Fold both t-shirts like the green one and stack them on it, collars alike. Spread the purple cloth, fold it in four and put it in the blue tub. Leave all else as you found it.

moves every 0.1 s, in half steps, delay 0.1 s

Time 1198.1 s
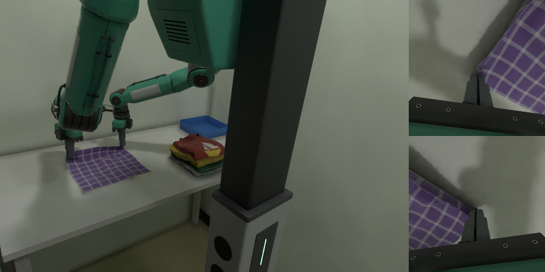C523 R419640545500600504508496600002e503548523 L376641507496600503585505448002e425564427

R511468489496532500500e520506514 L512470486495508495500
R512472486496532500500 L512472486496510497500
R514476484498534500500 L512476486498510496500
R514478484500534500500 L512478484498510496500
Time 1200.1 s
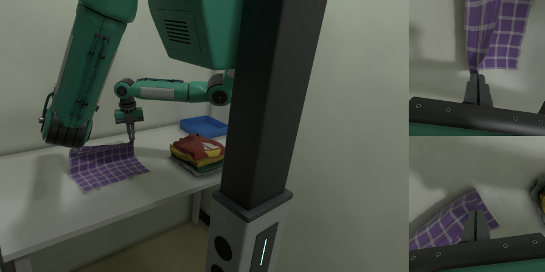C523 R434625526510599503596489525002e522563515 L390626488508599488556486418002e424568409

R523502477501532492500 L519502473494514497500
R521504477501532492500 L519506473494514497500
R523510475501532492500 L521510473494514497500
R523512477501532492500 L521512473494514497500
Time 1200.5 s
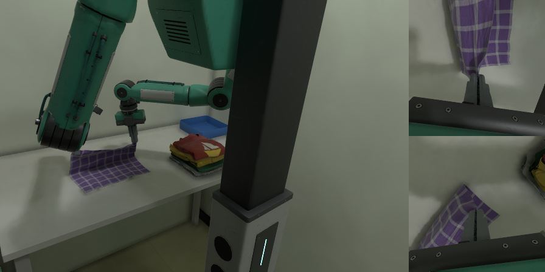C523 R438626521516599500599484501002e522565509 L394627483509598482546480414002e424568406

R523514477499530492500 L521512473494514497500
R520512479499528492500 L519512475494512499500
R518510484499522494500 L516510480496510499500
R515508488500516496500 L510506487496508499500
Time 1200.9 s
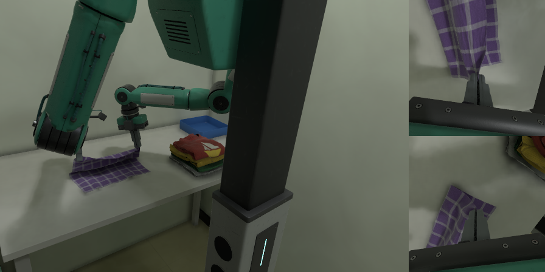C523 R443629516522597495595477477002e523567503 L398630477509597477536475410002e424568402

R509504493 L507502493
R504500498500502498500 L504500498
hold
hold
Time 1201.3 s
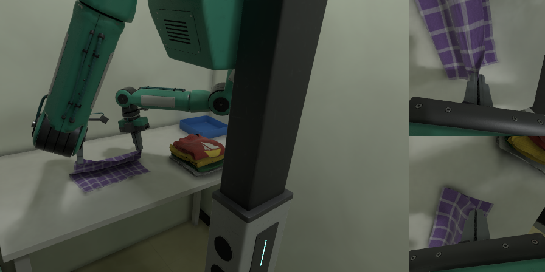C523 R444631515523597493593476472002e523567502 L399631475509596475534473410002e424568401

hold
hold
R506502497 L505502493500502500500
R509508495500502498500 L509508489
R511514491500504496500 L514512484498504500500
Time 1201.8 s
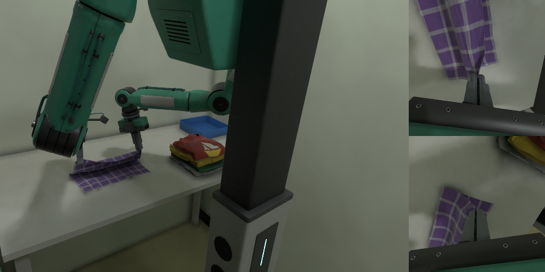C523 R444631515523597493593476472002e523567502 L400632475509596475533473409002e424568401

R512516486500504496500 L516516480496506500500
R512520486500504496500 L515520478496508499500
R514522486497506494500 L517524478498508498500
R514524486497506494500 L518526480498506498500
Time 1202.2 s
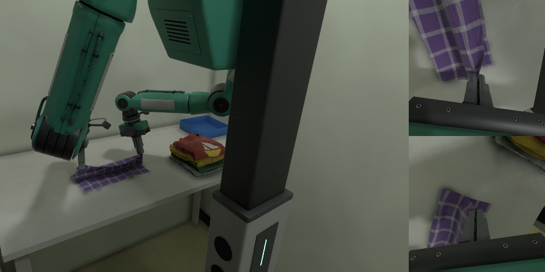C523 R446635512526596492591472469002e523568500 L403636471509596473529471409002e426569397

R514526486500504496500 L516526480496506500500
R513526488500506496500 L514526480496506500500
R513526488498506496500e494498501 L514528480496508500500
R511526489498506496500 L514528482496508499500
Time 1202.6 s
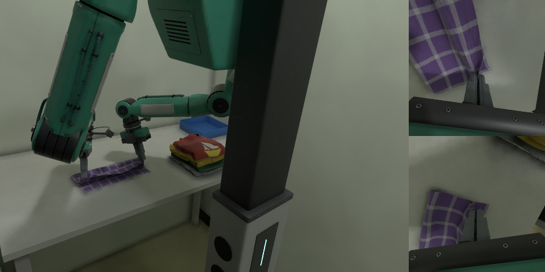C523 R449641509529595489588469465002e522568498 L406642467508595470524469408002e427569396

R511526491500506496500 L510524487496506499500
R509522493 L509520489496504500500
R507516495500502498500 L505514491
R506506499500502500500 L503508496
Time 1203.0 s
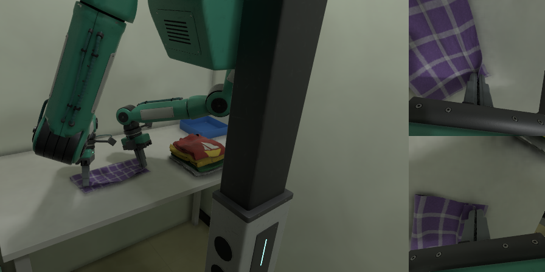C523 R450647507531594487587466463002e521568497 L408648464507594467520466408002e428570396

hold
hold
R502498502
hold
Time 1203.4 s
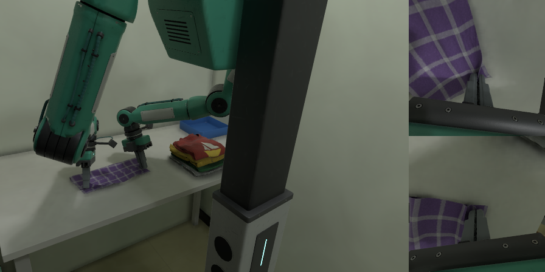C523 R450647507531594486586466462002e521568497 L408648464507594467520466408002e428570396

R502498502502498504500 L502498498504500501500
R502498502505496509500 L502498498511500505500e510502483
R504496501508496515500 L502498498515498506500
R504496500508494519500 L504496498519498508500
R504498500511494521500 L502496498524498511500
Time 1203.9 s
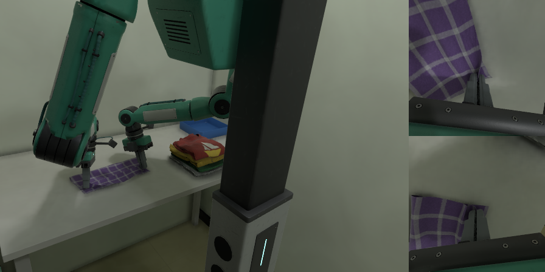C523 R450647507525596490589473463002e526569496 L408648464505596473521473406002e429570392

R502498502511494523500 L500496500526498511500
R502498502509496525500 L500496500524498511500
R502496500509496527500 L500496500524500511500
R504498501511498527500 L502496500524500513500
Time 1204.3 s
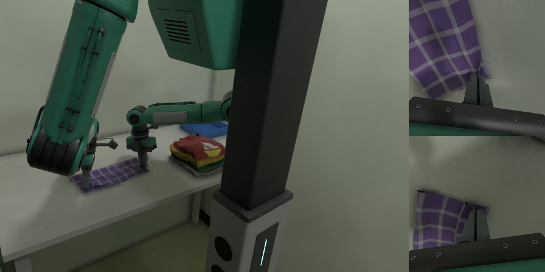C523 R450647507507600498594493466002e539573494 L408648464497600492524493403002e432569379

R504498501511500527500 L502496500524500513500
R502500500512500529500 L502498498524502513500
R502500500510500529500e556506497 L500498500524502513500
R504498500509500525500 L500498498520502512500
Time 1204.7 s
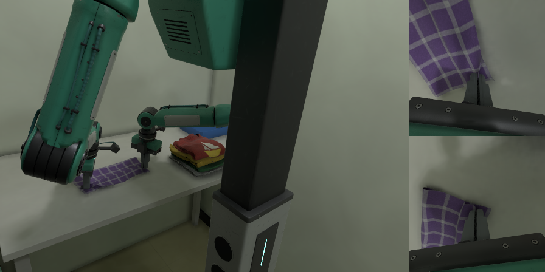C523 R450647507489599505593512467002e548575493 L408648463489599507523510403002e435568372

R506498499507500521519 L501498496517502508519
R516498496506500515500 L504500485513502504500
R529500492503500508523 L507500475506500503524
R533500486500500498500 L510498467498498500500e511494476
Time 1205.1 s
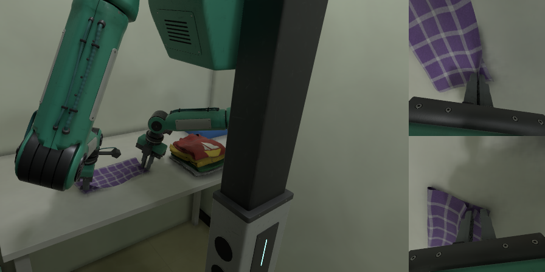C523 R453647506473596510590529468026e560575491 L408648461483596520520524405002e437565363

R536500485497500490500 L511498462490498499500e508494485
R535496488494500485500 L510496465486498498500e501496492
R535494488492500481500 L510494469483498496505
R525484491494500481500 L509484475483498496500
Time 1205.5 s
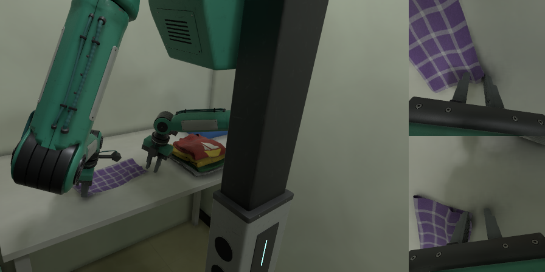C523 R459647504479597508592522467026e562575491 L410648455484598515522518404026e438564361

R515472494494498483503 L506474483485498496500
R508470497494496487500 L503470492489494495500
R502472498497492490503 L502470498493488495504
R496472499499486492500 L502472504497482492500
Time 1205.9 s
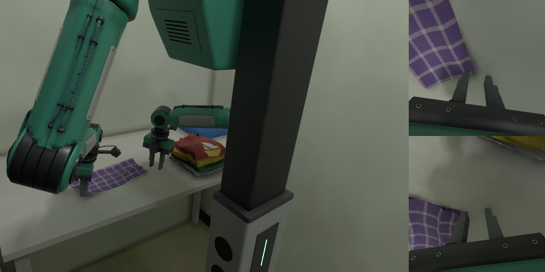C523 R463642502492600503594509468029e560575491 L411643451487599504525507403027e437564361

R494474499497480494500 L503474506499476490500
R490476501498476496500e482496530 L503476506501472490500
R486480502500476498503 L503478508503472490503
R486484502500478498500 L503484508503476492500
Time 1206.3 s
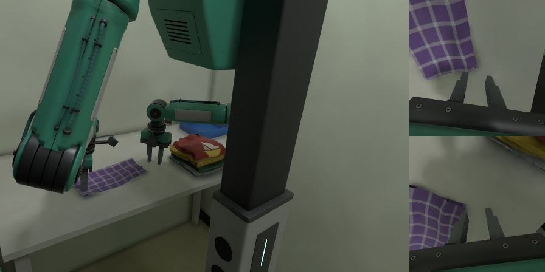C523 R461637502496600501599504483034e555574497 L411637452494600501544504410034e439566363

R490488499500484498500 L501488508503480494500
R494492501500490500500 L502492504501488496500
hold
hold
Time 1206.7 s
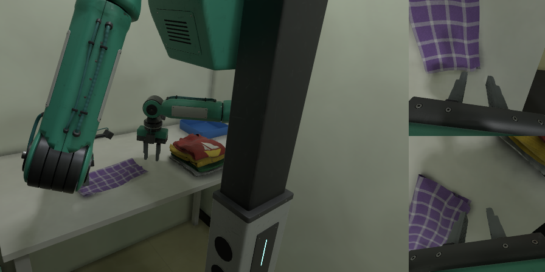C523 R458635503497600501600503494034e553574499 L411635453498600503555503416034e441567364

hold
hold
hold
R502500500
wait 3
B500500503
B501499513
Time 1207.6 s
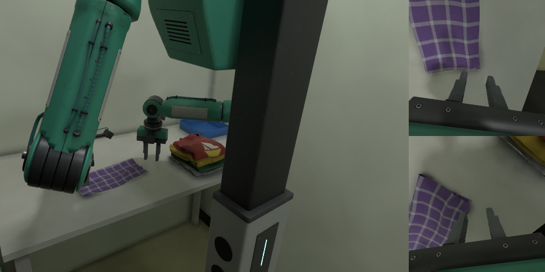C523 R458635503497600500600503494034e553574499 L411635453498600503555503416034e441567364

B502498528
B502497543
B503497555
B504496564
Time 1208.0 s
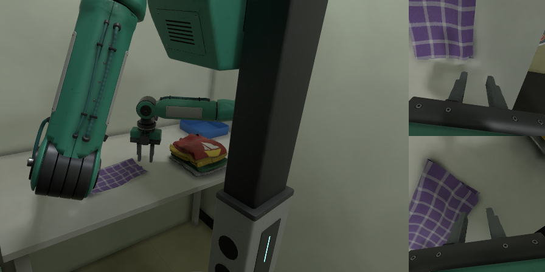C523 R451635497497600500600503504034e548574502 L409635444498600502562503422034e446567359

B504495570
B504495573
B504496572
B504496568
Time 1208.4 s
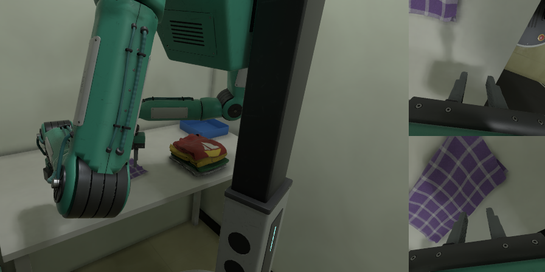C523 R438635484497600500597503524034e532574509 L409635422498600502577503437034e462567348

B504496561
B503497551
B502498538
B501498524
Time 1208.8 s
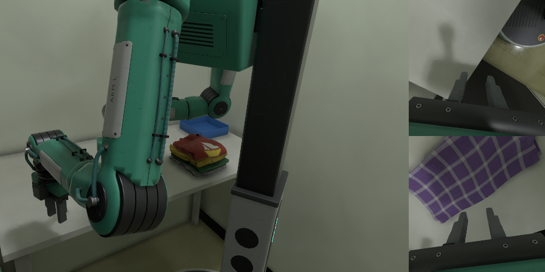C523 R429635470497600499591503542034e515574512 L412635404497600502588503452034e480567339

hold
hold
hold
R502500500
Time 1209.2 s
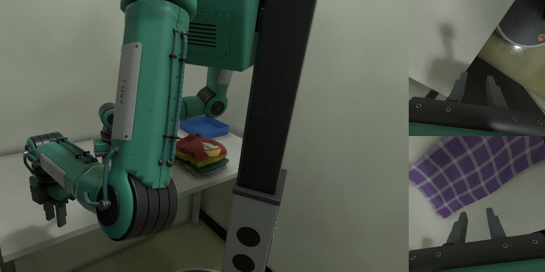C523 R429635469497600499590503543034e514574512 L412635403497600502588503453034e481567339

hold
hold
R502498502 L502498502
R497496504498498500500 L503496508502494500500
R491494509498496498500 L502496514504488498500
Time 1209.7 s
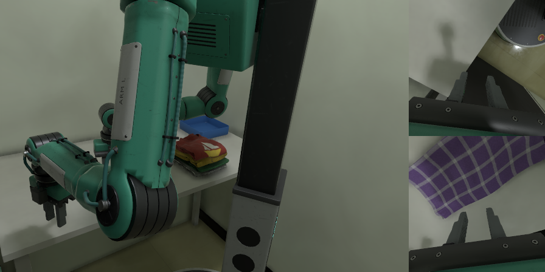C523 R429635469497600499590503543034e514574512 L412635403497600502589503454034e481567340

R484494514496494497500 L503496522505480495500
R478492517494492497503 L502494530507474495503
R474492517494490497500 L502494534507472495500
R472492516494490497500 L502494536507470495500
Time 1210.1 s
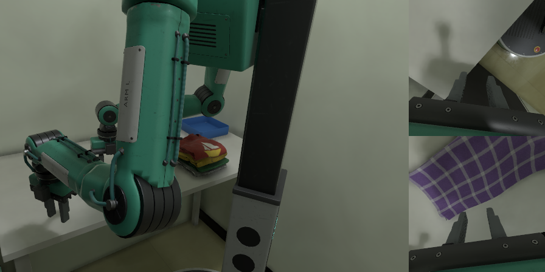C523 R425634471499600496588503547037e510573513 L412635407500600506594502466037e483569344

R469494514493490495500 L503496538510468497500
R469494512493490495500 L501496540510468497500
R469494510493492495500 L501496540510468497500
R471496510493492495504 L499496540510468499504e522512550
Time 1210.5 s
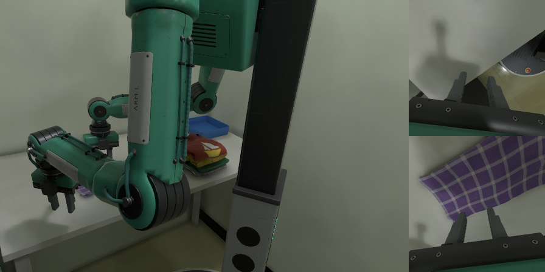C523 R418633474504599490584502554037e501571515 L412634416501599513600500492037e487572355

R471498508493490495500 L501498542510470499500
R468500506493490495500 L501498542508470499503
R464500504493490495500 L499500544508468501500
R464502502493490495500 L497500545508468503500
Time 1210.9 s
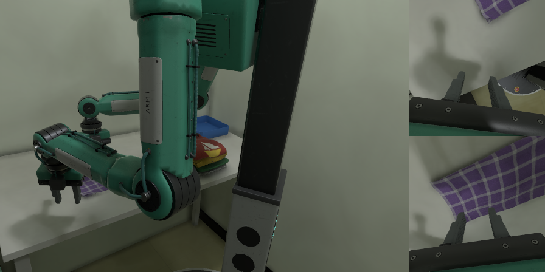C523 R411633476509599486580501560041e492568514 L412634425498598520599499515043e492574365

R462502501493490495500 L497500545508468503500
R462504499493490495503 L496500547508468501504
R461506497495490495500 L496502549508468503500
R465508492495492495500 L496504551506468503500
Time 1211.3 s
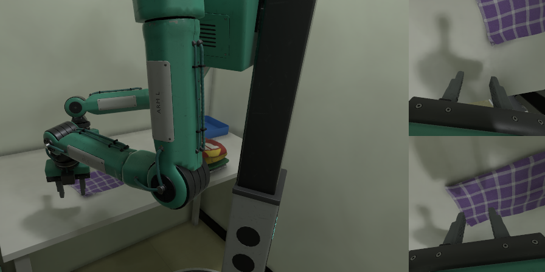C523 R402634476515597482575501566044e481564511 L410634435491597525592499539047e496575376

R469508490496492497500 L496506551506466503500
R474512489496492497500 L494508553506468503503e520494566
R476518487496494497500 L496518553506470503500
R480526488496494497500 L496528551506472503500e500496546
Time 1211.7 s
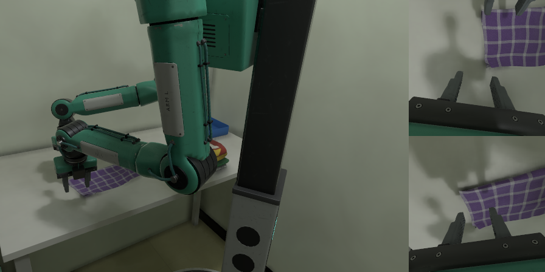C523 R395637474520596480571500570044e470558506 L409637447483595526580498560050e500574390

R485526490 L495530541504478501500e492500529
R491520491498498498500 L498524531504484501500e486502514
R497508494 L500512516e488502503
L500502504500498500500e492502499
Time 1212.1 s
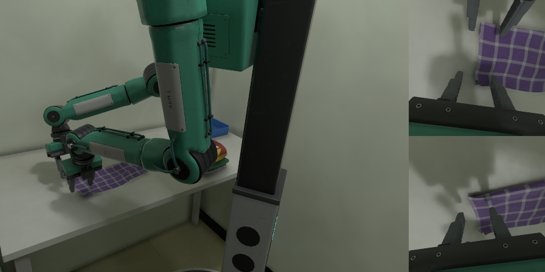C523 R392642472522595478569500572044e465554502 L408642455478594526571497571050e499574394

hold
R502498502
hold
hold
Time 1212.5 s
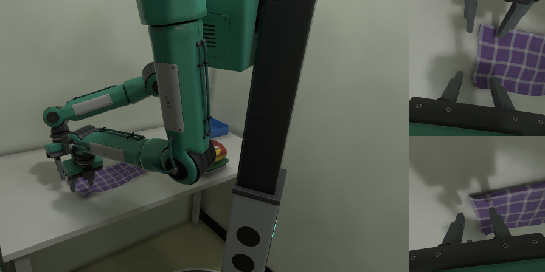C523 R392642472522595478569500572044e464554502 L408643455478594526570497571050e498574393

hold
R502496498 L502498498
hold
hold
hold
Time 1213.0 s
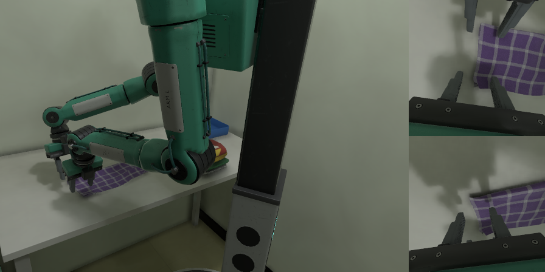C523 R391642471522595478569500572044e464554501 L408643455478594526570497571050e498574393

R502502500502498500500 L502504500
R502506502 L504510500
R502508502 L504510500
R502510502 L504510500500500498500
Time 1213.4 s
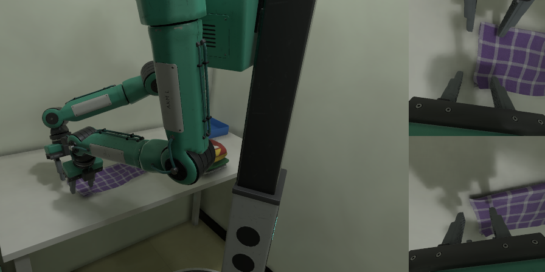C523 R391643472523595479569499573044e463553501 L408644455478594526570497571050e498574393

R502510502502500500500 L504510500
R502508502 L504510500
R504504501 L504506500498500500500
hold
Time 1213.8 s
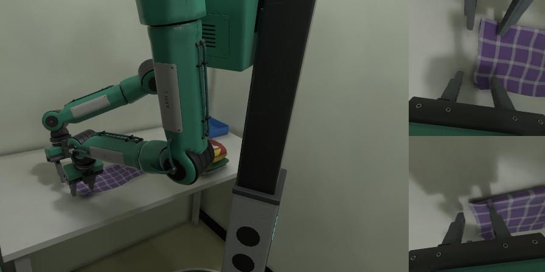C523 R391645472523595480569498573044e462552499 L408647455479594525570497571050e498574393

hold
R502498500
hold
L502498500
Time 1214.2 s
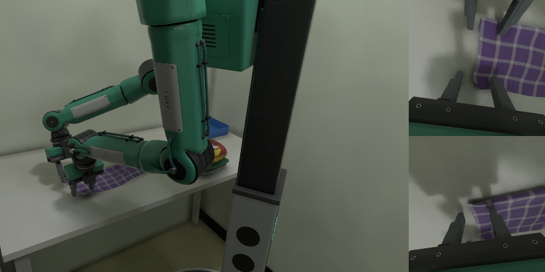C523 R392646472523595480569499573044e462552499 L409647455479594525570497571050e498574393

hold
R504500500 L502500502
R504504498 L502502502
R504504498 L500504502
R504504498 L500504500
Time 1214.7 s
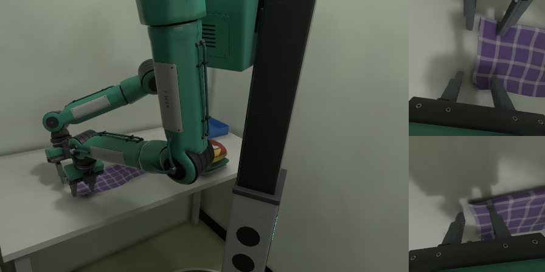C523 R392646472523595480569499573044e461552499 L409647455479594525570497571050e498574394

R504504500 L500504500
R504504500 L500504500
R504504500 L500504502
R504504500 L500504502
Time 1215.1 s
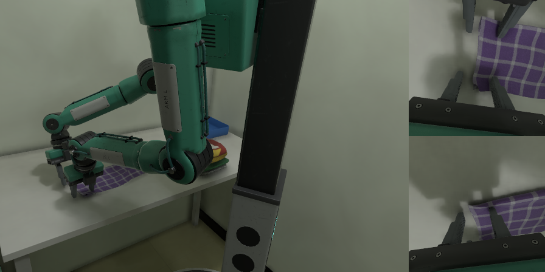C523 R392648472523595480569499573044e461551498 L408648455479594525570497571050e497574394

R504504500 L500502502
R506506499 L500502502
R506504497 L500504502
R506506497500500500497 L500504502500500500495
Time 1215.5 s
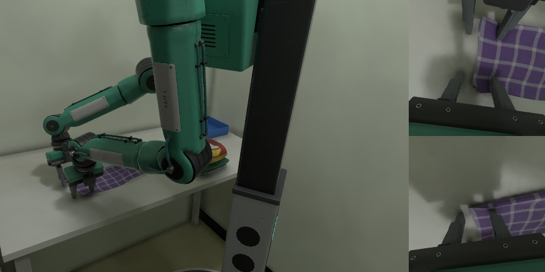C523 R392649471523595480569498573044e460550497 L408650456479594525570497571050e496574394

R506504499 L502504502
R508504501498500500494 L502504504500500500495
R508504503 L503504506
R508504503500500500495 L505504505500500500495
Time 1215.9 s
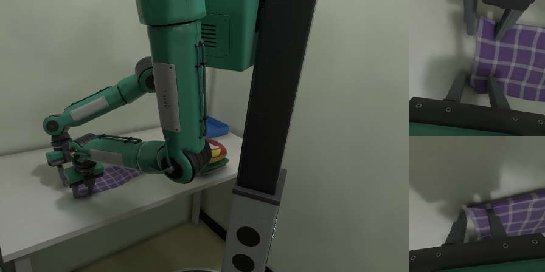C523 R392649472523595481569498573037e459550497 L408650456479594525570497571039e496574395

R510504503 L507504505
R508504503498500500495 L506504503500500500495
R511504505 L506504503
R509504505500500500496 L506504503500500500494
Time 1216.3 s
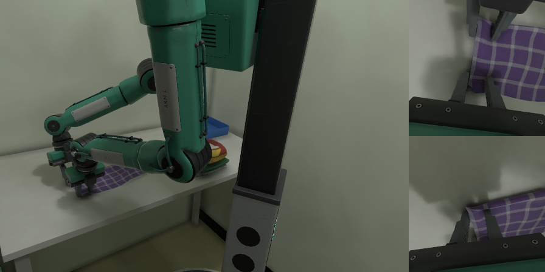C523 R393649472523595480569498573027e461552498 L409650457479594526570496571029e496574395

R509506505 L506506503
R508506503500500500495 L506506503498500500495
R509504505 L507504505
R509504505500500500496 L506504503500500500495
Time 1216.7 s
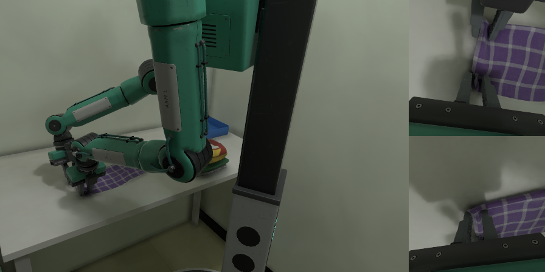C523 R394649473523595480568498573017e462552499 L409650458479594526570496571018e497574396

R511506505 L509506505
R509506505500500500493 L508506503500500500493
R513504508500500500493 L511504507498500500493
R513504510 L511506509
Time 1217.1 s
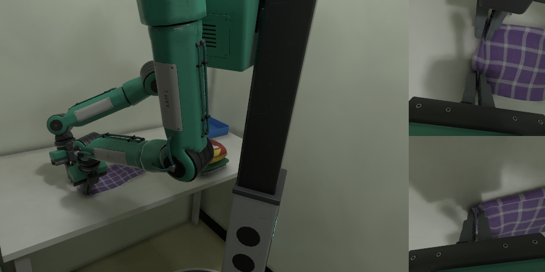C523 R394649473523595480568498573005e463553500 L410650459478594526570496572005e497574396

R511506509 L511506507
hold
hold
hold
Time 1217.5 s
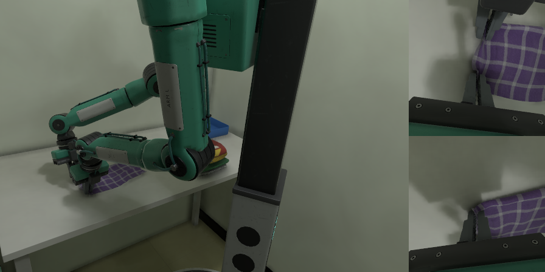C523 R395649474523595480568499573005e465555501 L411650460478594525570498572004e498573397

hold
Le491502489
Le476506471
Le466510456
Le462510452
